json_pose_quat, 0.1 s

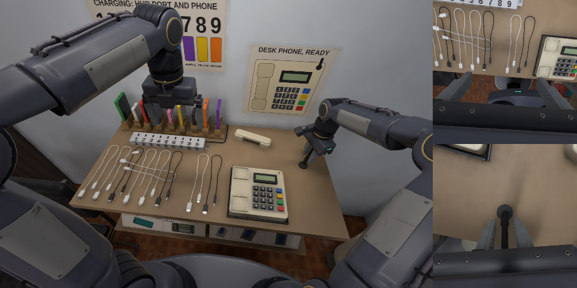R 544 -289 925, 0 0 -100, 95 33 0, 30. L 418 156 1167, 0 0 -100, 0 -100 0, 110. Base. Camera 51 9 1511, 66 8 -75, 12 -99 0
{"right": {"position": [0.544, -0.289, 0.925], "rotation": [0.001, 0.580, 0.814, -0.001], "gripper": 0.030}, "left": {"position": [0.418, 0.156, 1.167], "rotation": [0.000, -1.000, 0.000, 0.001], "gripper": 0.110}, "base": [0.000, 0.000, 0.000]}

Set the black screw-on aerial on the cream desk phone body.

{"right": {"position": [0.545, -0.289, 0.918], "rotation": [0.002, 0.580, 0.814, 0.000]}, "left": {"rotation": [0.000, -1.000, 0.000, 0.000]}}
